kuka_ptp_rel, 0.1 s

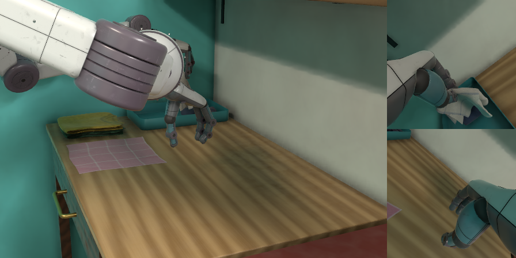R joints 77 31 -90 105 32 -67 69, 659 31 121, 0 -1 -100, 97 26 0, 62, tips 21 17 153, 30 99 154, 6 99 154. L joints 37 34 5 80 37 -56 -14, 813 567 186, 29 7 -95, -96 3 -29, 0, tips 21 -45 154, 31 -64 155, 10 -64 155. Torso joints 552. Base. Camera 288 -1158 543, 30 91 -30, 95 -31 1

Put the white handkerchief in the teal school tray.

R: PTP_REL {A1 0.01, A2 0.03, A3 0.01, A4 0.06, A5 -0.02, A6 -0.03, A7 0.02}
R: GRIP(61.8)
L: PTP_REL {A1 -1.08, A2 -0.45, A3 0.37, A4 -0.34, A5 -0.76, A6 1.59, A7 0.42}
